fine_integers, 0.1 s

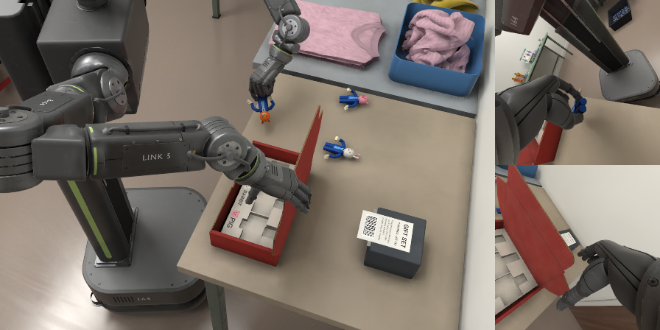R 412 -390 1045, 0 0 -100, 100 0 0, 81, tips 13 -10 103, 18 89 104, 3 90 105, -11 90 102, -24 88 86. L 416 76 864, 7 -16 -98, 89 46 -1, 7, tips 5 -28 102, 19 -57 106, 6 -38 52, -9 -36 47, -18 -35 43. Base. Camera 344 -871 1760, 2 62 -79, 100 -3 0
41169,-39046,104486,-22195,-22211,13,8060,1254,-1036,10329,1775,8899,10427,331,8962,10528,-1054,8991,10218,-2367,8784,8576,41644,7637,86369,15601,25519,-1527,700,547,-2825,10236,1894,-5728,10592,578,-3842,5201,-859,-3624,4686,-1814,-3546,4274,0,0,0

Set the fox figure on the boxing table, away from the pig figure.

41203,-39038,104450,-22191,-22211,-1,8060,1252,-1034,10330,1776,8897,10428,330,8961,10529,-1056,8989,10218,-2368,8783,8577,41960,381,87409,12459,27100,-1249,0,1563,-5307,9086,1662,-3060,9484,579,-3846,5196,-903,-3567,4715,-1769,-3510,4283,8,-7,-3
